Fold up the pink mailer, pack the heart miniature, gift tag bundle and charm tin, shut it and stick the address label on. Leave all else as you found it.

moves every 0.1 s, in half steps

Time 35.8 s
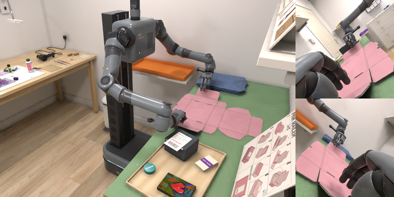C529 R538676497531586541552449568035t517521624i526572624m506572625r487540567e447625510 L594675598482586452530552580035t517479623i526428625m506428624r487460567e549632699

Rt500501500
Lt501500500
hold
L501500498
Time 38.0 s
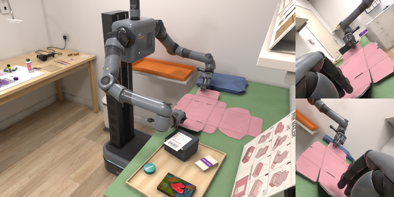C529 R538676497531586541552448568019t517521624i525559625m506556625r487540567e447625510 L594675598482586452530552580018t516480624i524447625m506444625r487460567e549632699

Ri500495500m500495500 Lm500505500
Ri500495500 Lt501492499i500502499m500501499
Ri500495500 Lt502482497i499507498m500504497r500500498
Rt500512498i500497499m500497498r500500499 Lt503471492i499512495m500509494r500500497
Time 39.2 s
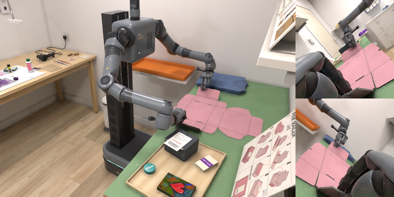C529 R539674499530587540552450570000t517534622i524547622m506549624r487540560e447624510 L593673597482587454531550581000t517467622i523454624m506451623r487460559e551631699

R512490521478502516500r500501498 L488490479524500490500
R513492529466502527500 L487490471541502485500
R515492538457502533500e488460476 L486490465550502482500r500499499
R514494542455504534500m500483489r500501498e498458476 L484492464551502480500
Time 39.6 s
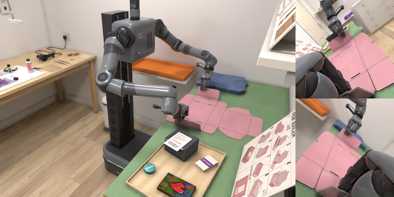C529 R541673503514598517559478578000t516534622i524547622m506549624r487541558e443619507 L591672593491597479536523591000t516467622i523454623m506452623r487459558e559624698

R511500543455504534500 L484498464552502479500
R511506543455506534500 L484502464552504479500
R509510541455506534500 L483506463552504479500
R509516539457504536500 L484512464552502479500
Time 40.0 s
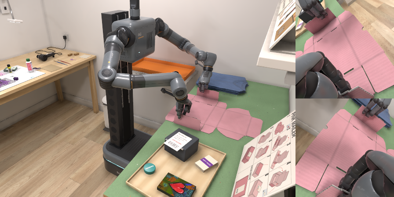C529 R543673510488598484562520576000t516534622i524547622m506549624r487542556e449613503 L588672587508598517539481590000t516467622i523454623m506452623r487458557e570620684

R511520535456504537500 L483516465554502477500
R511524533456504537500 L483520468554502477500
R510520524464502529500 L488516476542502483500
R505510511482502514500 L494508488520500492500
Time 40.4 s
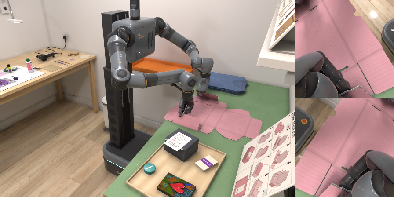C529 R545676516464583458553555564000t517534622i524547622m506549624r487542556e465615505 L586675582523583550535445576000t516467622i523454623m506452622r487458557e575619663

L497502498505500496500
Rm500482488r500501500
L498500499t505473489r500499499
R498500499505500496500t502513496i500495498m500491495 L500498500495498504500t503486495i499508496m500506496
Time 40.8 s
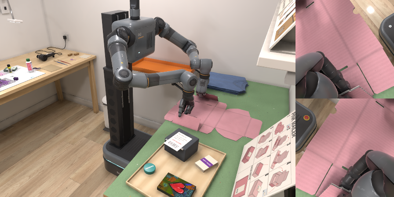C529 R545676516463582456553558562000t517534622i524547622m506549624r486543556e466615505 L586675582525582552534442574000t516467622i523454623m506452622r487458557e575619662

R498494496511500491500t500501500i500501500m500499500r500499500 L502494504487498508500t499500500i500501500m500501500r500501500
R493488490520502482500t500499500m500501500 L506488512475500511500t500501500i500499500m500499500r500501501
R487486481532502473500t500499500i500502500m500502500 L510484520463500517500t500501500i500498500m500498500
R482484474542500466500t500499499i500502500m500502499 L514484528452500522500t500501500i500497500m500498500
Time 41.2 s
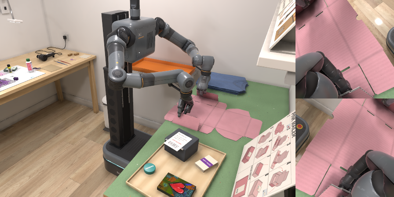C529 R544674514474591469559541569001t516532622i524549622m506550624r487542556e457614503 L587673584516592537538460583002t516470622i523453623m506450623r487458557e574619672

R478486469550500462500t500498499i500503500m500503499 L518486533442500525500t500501500i500497500m500497500
R477490466553500457500t500491500i501513501m500513500r500499504 L520490537440500525500t500508500i501486501m500487501r500501503
R477494464552500456500t501484501i502519502m500517500r500499505 L522496538441500527500t501515500i502481501m500482501r500501505
R479500465549500459500t501483502i502518502m500518501r500499508 L520502537443500528500t501517501m500482502r500501505
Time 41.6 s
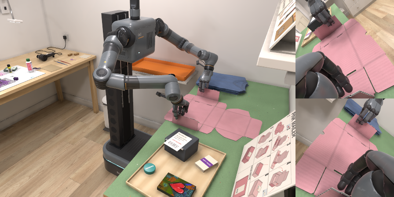C529 R540672509504600504564494576021t516523622i525560623m506561624r487541559e440614505 L590671589497600495542506591021t516477623i525441624m506439623r487459560e565621692

R480506466547500462500t501490501i501511501 L519506531445500525500t501509501i501487501m500489501r500500506
R483508473541502468500t500500501i500505501r500500505 L517508527453500520500t500500501r500500505
R488508479530502475500t500505500i500502500 L514510522464500516500t500495500m500498500
R491506486520500482500t500506500 L508508516476500512500t500494500i500498500
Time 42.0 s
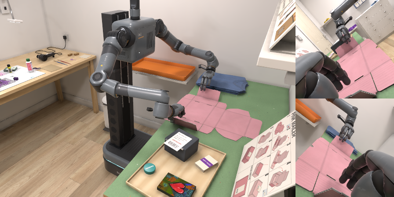C529 R537673504528591532559458569039t517516623i526572625m506572625r487540566e437621510 L593672594483590461538543582039t517484624i526429625m506428624r487459566e557627698

R493500490513498489500t500505500i500501500 L507502510485500507500t500495500
R507496483508502496500 L517496500492498504500
R534492473504508498500 L538492481496492502500t500498500
R558488461501510498500 L560488465499490502500
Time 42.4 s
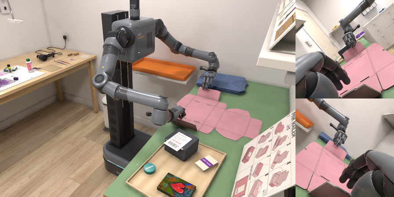C529 R539672500534586537558450564035t517521623i526572625m506572625r487540566e441623510 L598671594480586453534551579035t517480624i526428625m506428624r487459566e557629695

R573486454500512500500 L574486455500488500500
R580486451500514500500 L578486453500486500500
R578484450500516500500 L580486454500484500500
R577488462501514498500 L569488449498486499500
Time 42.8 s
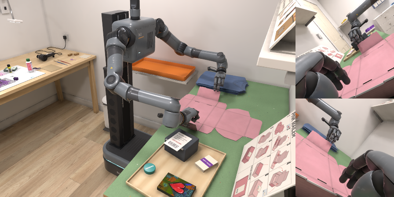C529 R556669489538586535564449558035t517521623i526572625m506572625r487540566e457622508 L614668583484586451525551582035t517479624i526428625m506428624r487459566e565628682

R577498482500510500500 L551498440498490499500
R570510502498506499500e566488504 L531510436500494500500
R561516515 L515516439501496498500
R543514516 L503514455
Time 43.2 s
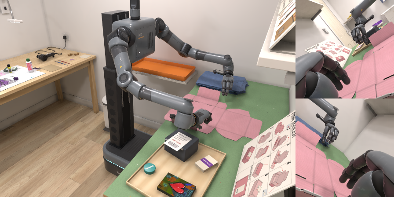C529 R571671488540585533566448555035t517521623i526572625m506572625r487540566e472620510 L622670570486586450521551583035t517479624i526428625m506428624r487459566e569626668

R519506511 L498506479
hold
hold
hold
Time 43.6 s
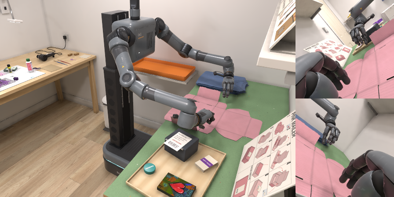C529 R573671490540586533566448555035t517521623i526572625m506572625r487540566e475620510 L622670567487586450521551583035t517479624i526428625m506428624r487459566e569626665

hold
hold
R498498499
hold
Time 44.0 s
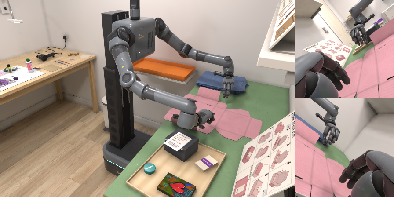C529 R573671489540586533566448555035t517521623i526572625m506572625r487540566e474620510 L622670567487586450521551583035t517479624i526428625m506428624r487459566e569626665

hold
hold
R502528501496500505500 L500526497506500499500
R502552501493500510500 L497550493510500497500
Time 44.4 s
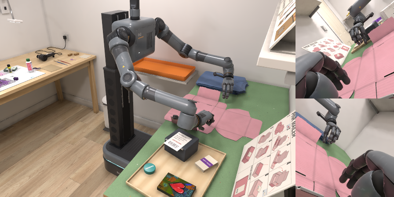C529 R573675490538587531567451556035t517521623i526572625m506572625r487540566e475620511 L622674567488587453522549585035t517479624i526428625m506428624r487459566e569627664

R503550502 L497550493
R503534502 L500534497503500500500
R502516501 L500516500
hold
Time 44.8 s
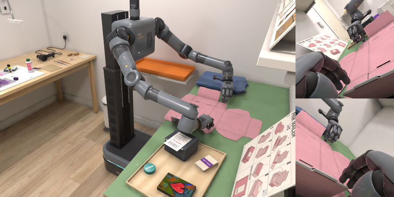C529 R573680490537588530568453556032t517524623i526572625m506572625r487540566e480620513 L622679566488588454522547585033t517477623i526428625m506428624r487459566e569627661

Rt500497501
Rt500496501
R500508503t500495501 L500506497t500503501
R503506507 L497504493
